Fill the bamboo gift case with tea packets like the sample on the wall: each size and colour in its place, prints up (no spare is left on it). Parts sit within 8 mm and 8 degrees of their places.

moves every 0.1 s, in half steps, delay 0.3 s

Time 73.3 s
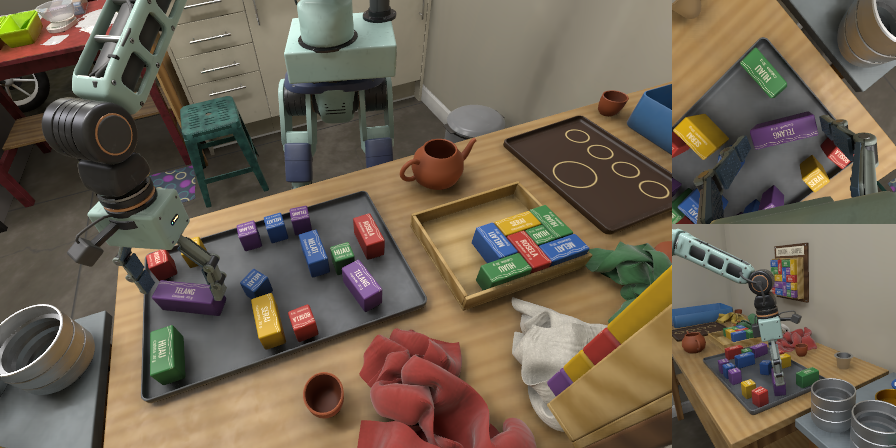C549 R427624327499599489401500514116e457522412

hold
R500500500500500500487
hold
hold
hold
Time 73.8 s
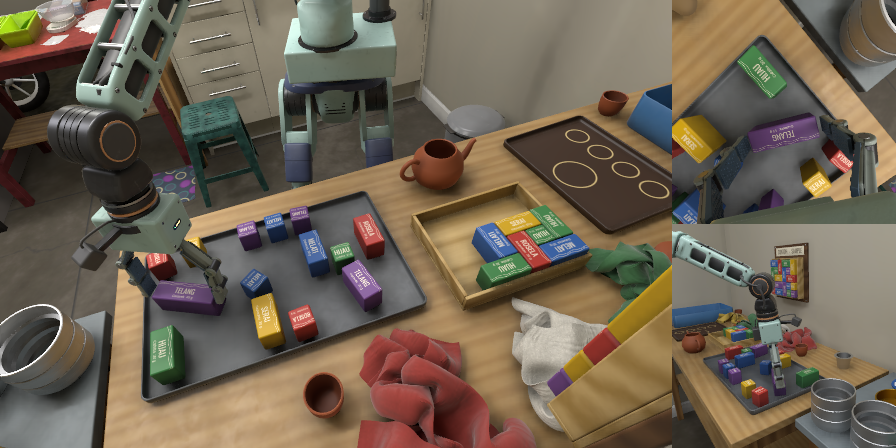C549 R427626327499599489401500514116e456522411

R500498500
R500486500
R500470500500500500497
R502444500
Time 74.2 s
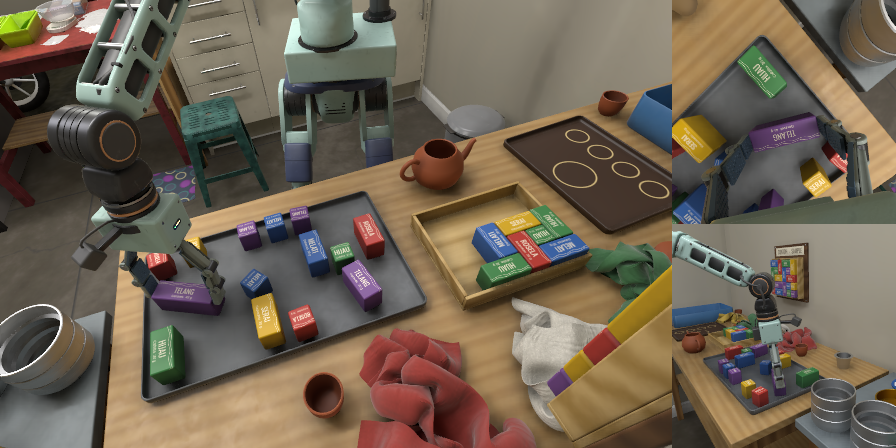C549 R427625327499599489401500514106e456522411

R508426503
R533426508500496500500
R560444515500494500500
R583464521500492500500
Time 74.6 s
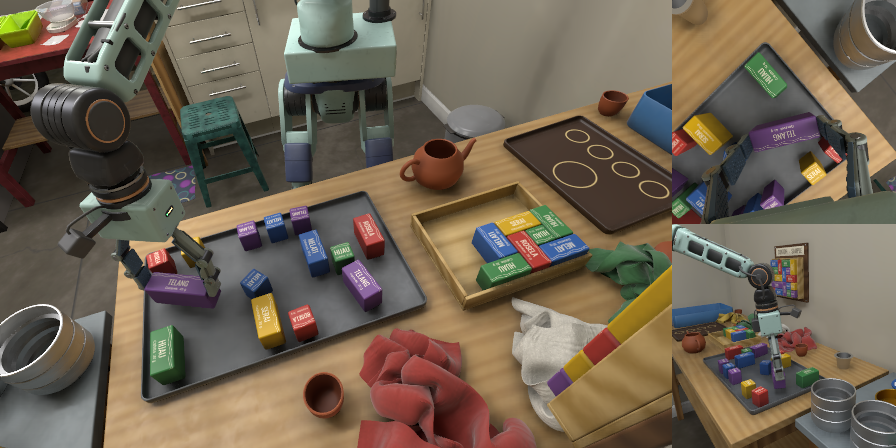C549 R427617327498599489401500514105e457519413

R597478525500492500500e537446528
R602490529502490500500
R604496529502490500500
R604500527502490500500
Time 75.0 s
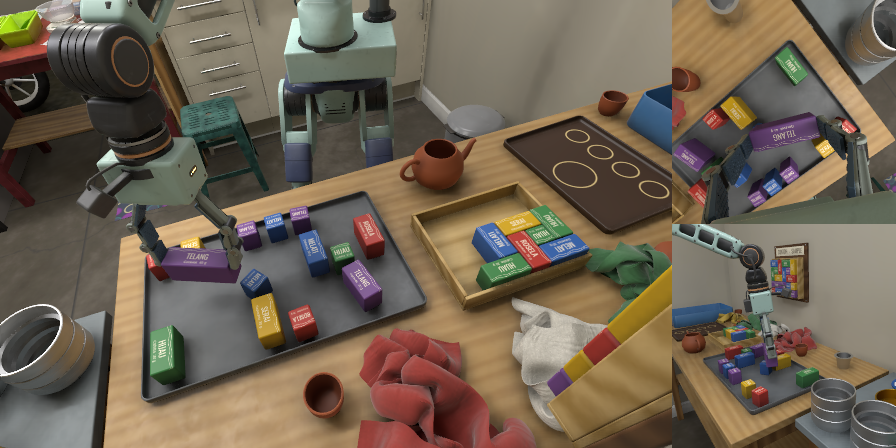C549 R442606331499599488400500509105e463507418

R604500527500490498500
R604500527500490498500
R604500529502490500500
R604500527502490500500
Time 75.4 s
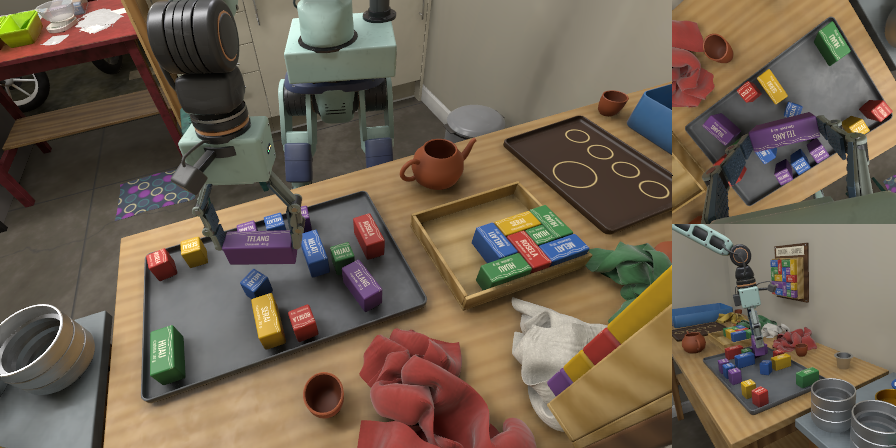C549 R464605337499599489400500502105e473498423

R602500527502490500500
R602498527500490498500
R604500527500490498500
R602500527502492500500
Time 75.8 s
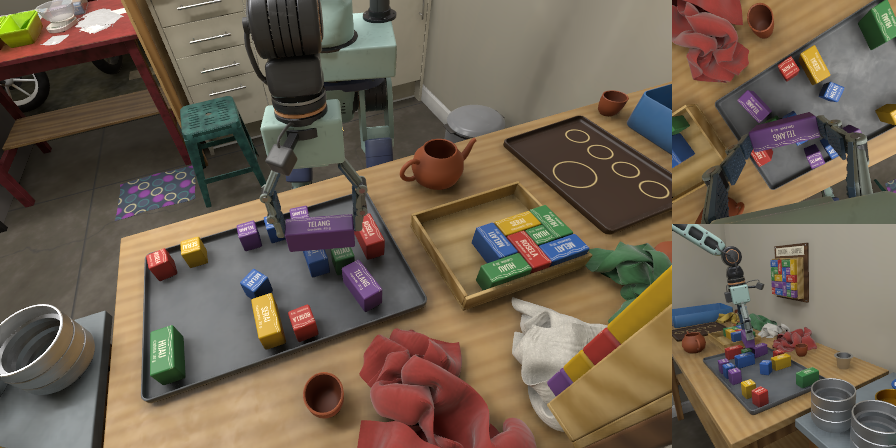C549 R487605343500599489400500494105e482493427

R604500527502490500500
R604500529500490498500
R602498529500490498500
R604498527500490500500
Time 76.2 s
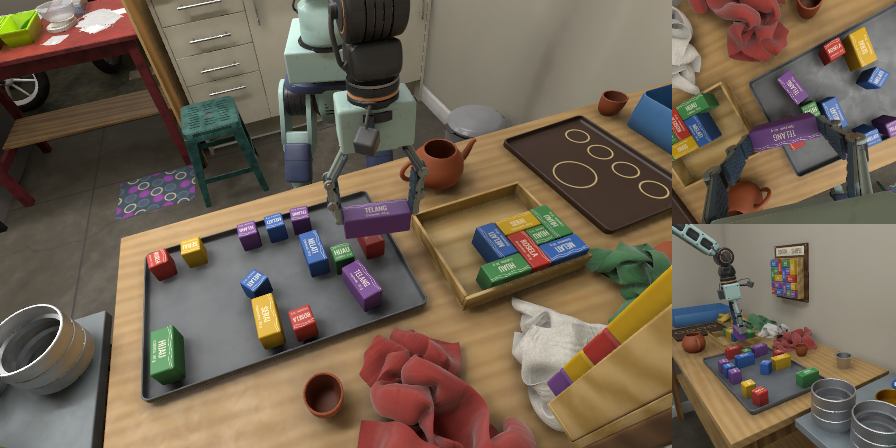C549 R510605349501599489401500487105e491491430

R603500525500490500500
R602502527500490500500
R602502529500490498500
R604506527500490498500
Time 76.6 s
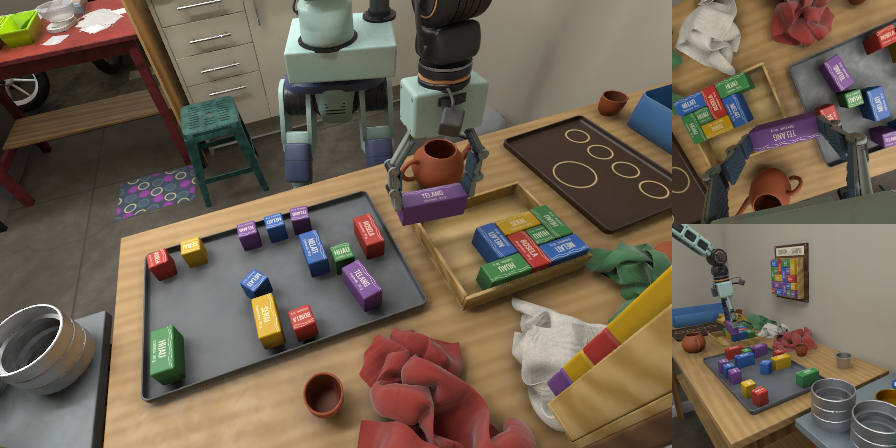C549 R533605355502599489402500480105e500490432

R599510525500490500500
R587516524500492500500
R568522518500494498500
R541522509500496498500
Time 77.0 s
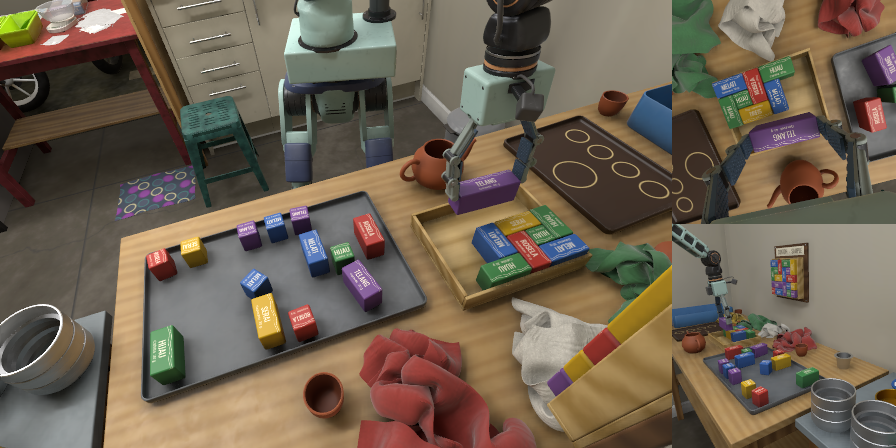C549 R555606361503599489404500472105e510492432

R519518504
R506510501
R500506500
hold
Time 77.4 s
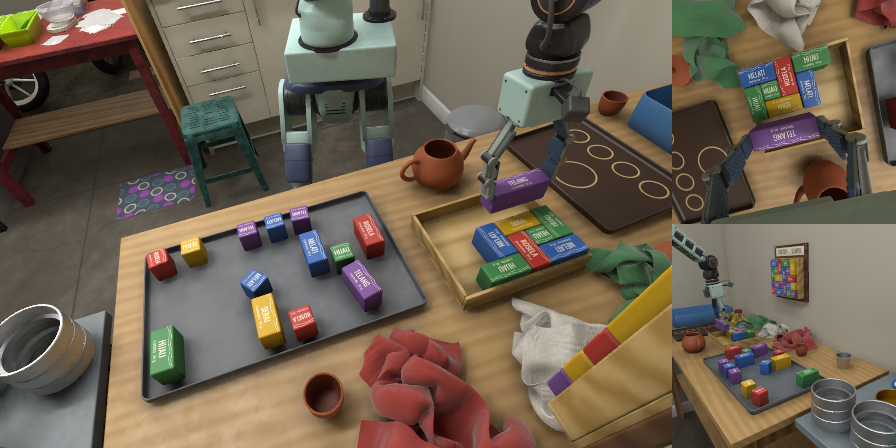C549 R568611364504599489405500469105e518496431

hold
hold
R502504502
R502512502
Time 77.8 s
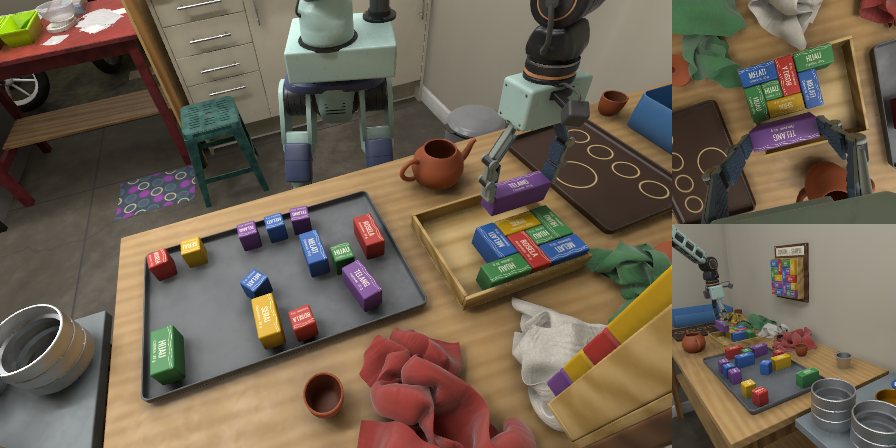C549 R568612364504599489405501468105e518497430

R502520502498500502500
R500524500
R502532498
R504540498
R506540497
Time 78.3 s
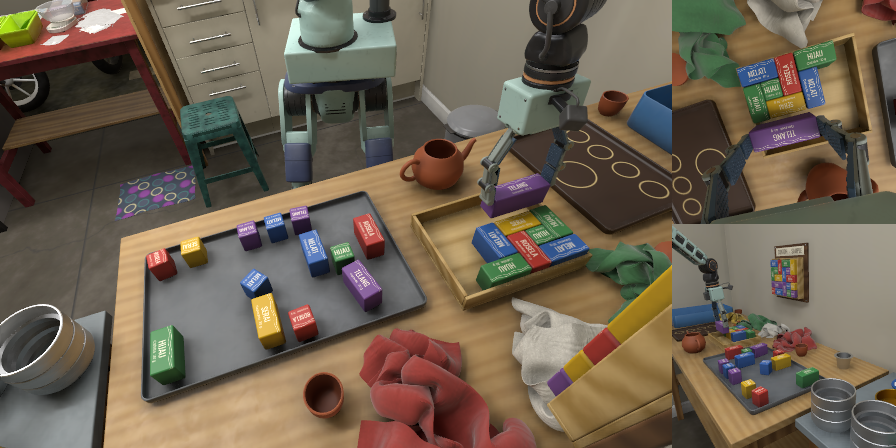C549 R568614364504599489405500469105e519498430

R506532499
R504520498
R502508498
R500502500
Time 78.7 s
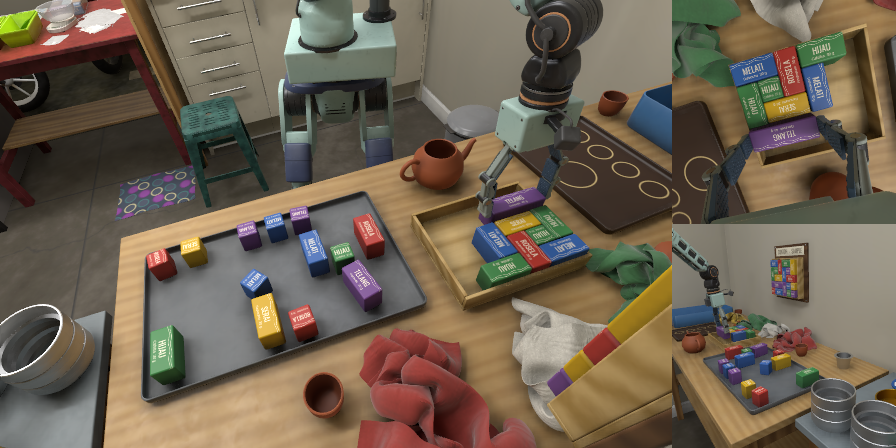C549 R569622364503599489405499468105e522502427

hold
hold
R500500500500500500507
hold
hold
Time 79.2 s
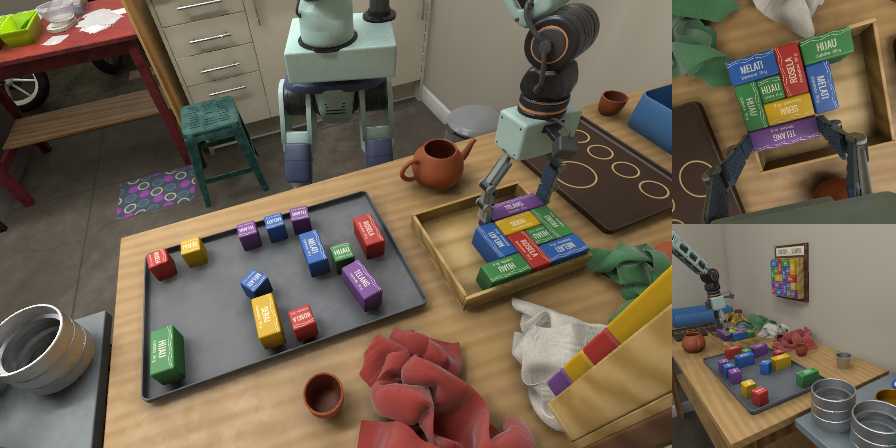C549 R570625363503599489405500468105e522503426

hold
R500494500
R500480500
R490462501500504500500
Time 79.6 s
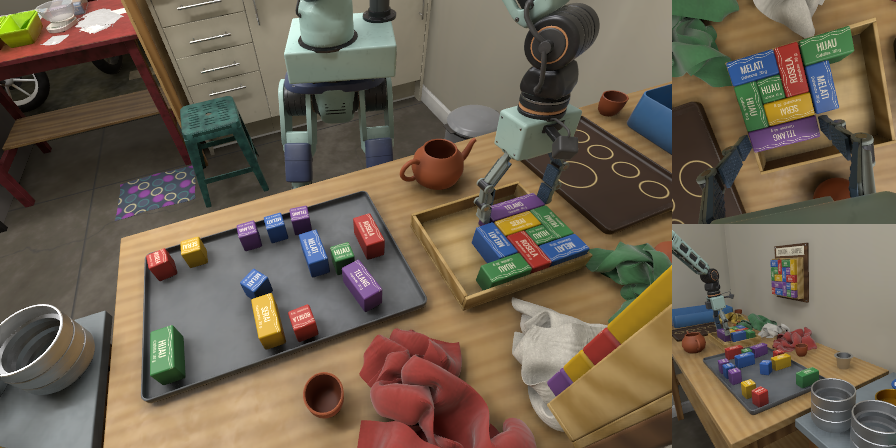C549 R570625364503599489405500468112e522503426

R472446499502510500500
R445446498502518498500
R419460497502528498500
R405476497504536500500
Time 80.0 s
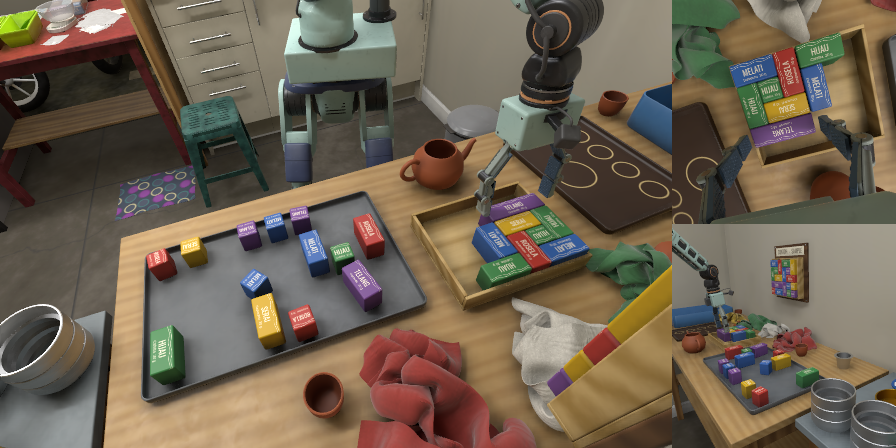C549 R568619364503599488404500470112e521501428

R401490495504536500500
R403498497504536500500
R401498497502536500500
R403500497502536500500
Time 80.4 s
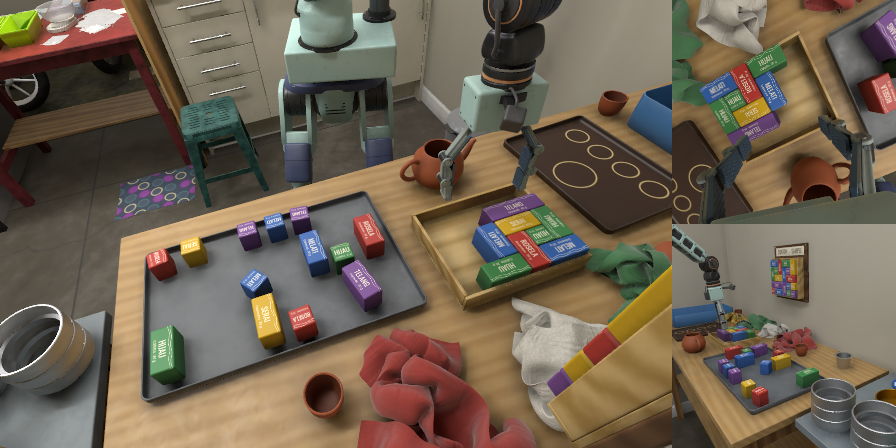C549 R550611363502599490400501492112e513493432

R403500495502536500500
R403500495504536500500
R403500497504536498500
R399500497502536498500
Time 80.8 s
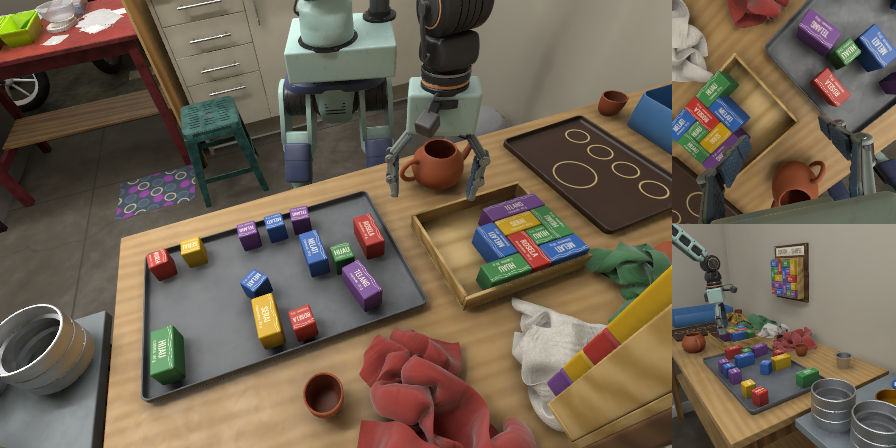C549 R529611362501600491402502520112e505489435

R403500497502536500500
R403500495504536500500
R403500497504536500500
R403500497502536500500
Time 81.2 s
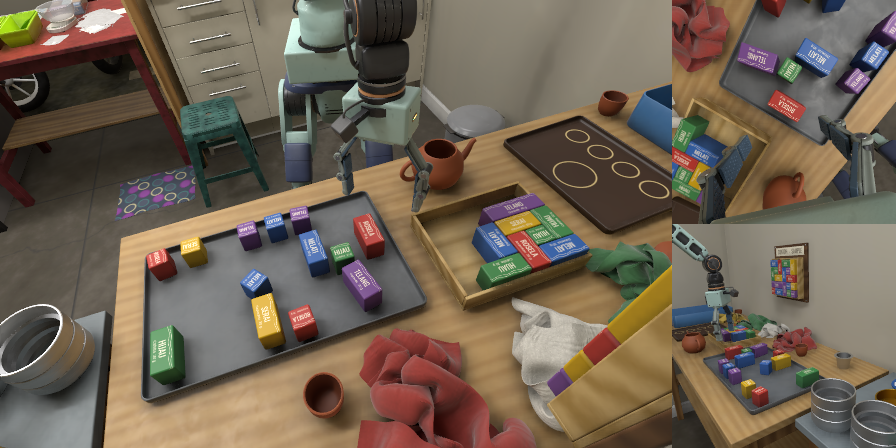C549 R507611362500600493411503546112e498487435

R403500497502536500500
R403500497502534500500
R401500495504536500500
R403500497504536498500
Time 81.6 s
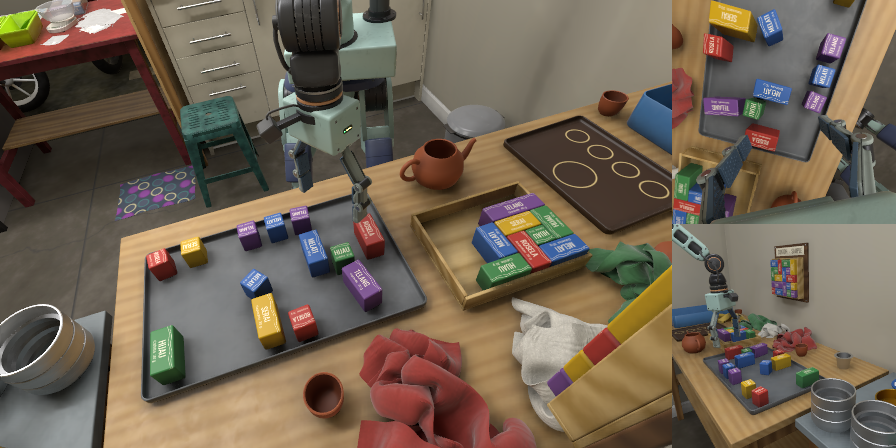C549 R486611361499600495427503569112e491487434

R401502495502536500500
R409502496502532500500
R421502499502530500500
R439502499500524500500
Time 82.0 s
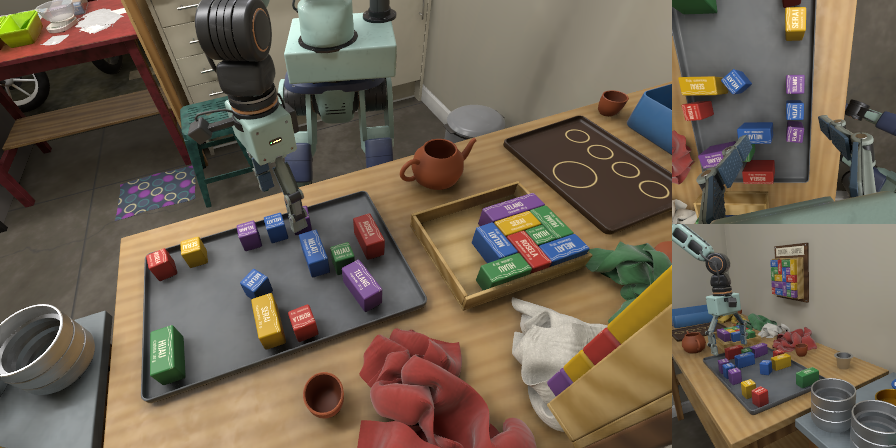C549 R464611360500600498449502586112e484489431

R464502498500514500500
R480502498
R490502499500502502500
hold
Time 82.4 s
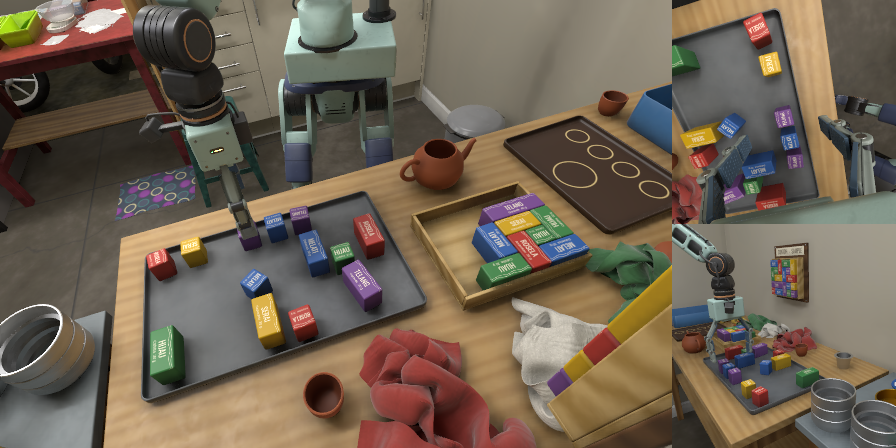C549 R449611360500600499467501594112e478492428

R502500500500500500500
hold
hold
hold
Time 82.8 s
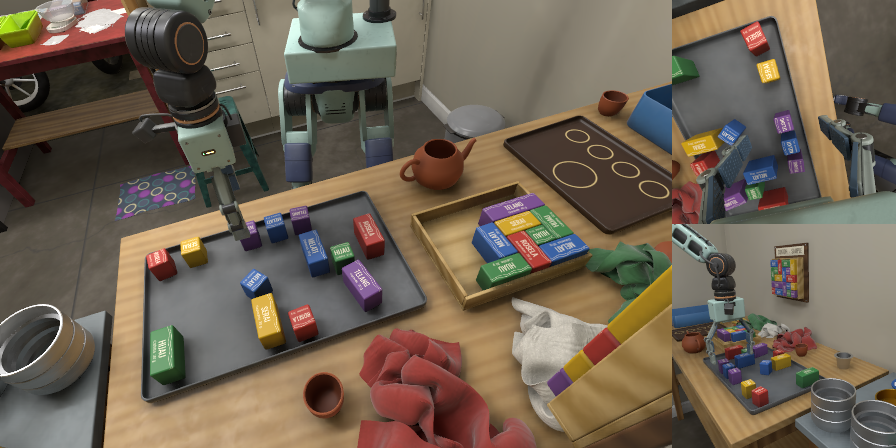C549 R447612360500600499469501595112e477493427

R502506500500500500460
R504514500500500500460
R504516500500500500460
R504512500500500500460e494504497
R502508500500500500460
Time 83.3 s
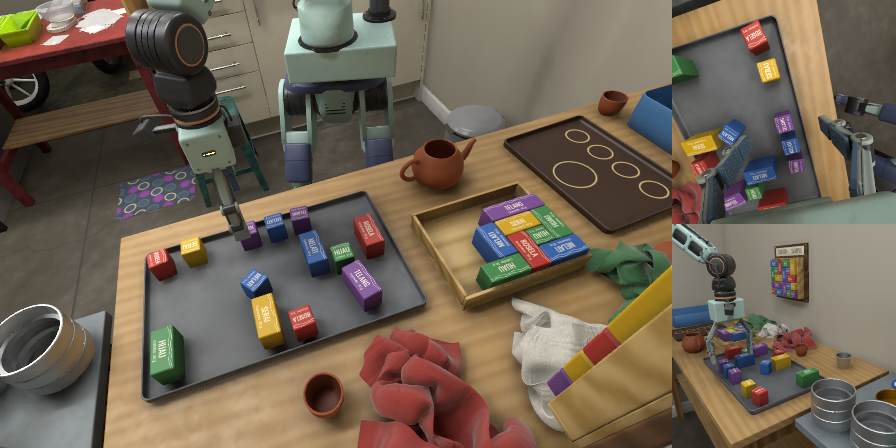C549 R447613360500600499469501595110e477493427

R500504500500500500465
hold
hold
hold
